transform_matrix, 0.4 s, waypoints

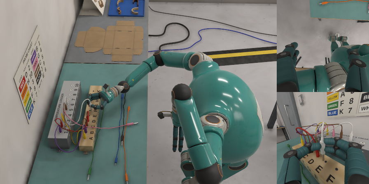R 660 -78 123, 74 68 1, 68 -74 -2, 5, tips 0 -12 128, 12 10 130, -12 10 130. L 224 291 350, 0 0 -100, 0 -100 0, 126, tips 0 75 145, 12 -74 147, -12 -74 147. Base. Camera 348 1209 1449, 3 -73 -69, -100 -4 0
right matrix: 0.004 0.677 0.736 0.660 -0.017 -0.736 0.677 -0.078 1.000 -0.015 0.008 0.123; gripper: 0.005; thumb: 0.000 -0.012 0.128; index: 0.012 0.010 0.130; middle: -0.012 0.010 0.130
left matrix: 1.000 0.000 -0.004 0.224 0.000 -1.000 -0.004 0.291 -0.004 0.004 -1.000 0.350; gripper: 0.126; thumb: 0.000 0.075 0.145; index: 0.012 -0.074 0.147; middle: -0.012 -0.074 0.147
base: 0.000 0.000 0.000

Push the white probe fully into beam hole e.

right matrix: 0.004 0.681 0.732 0.670 0.003 -0.732 0.681 -0.069 1.000 -0.001 -0.005 0.114; gripper: 0.000; thumb: 0.000 0.005 0.116; index: 0.012 -0.006 0.119; middle: -0.012 -0.006 0.121
left matrix: 1.000 0.000 -0.004 0.224 0.000 -1.000 -0.005 0.291 -0.004 0.005 -1.000 0.350
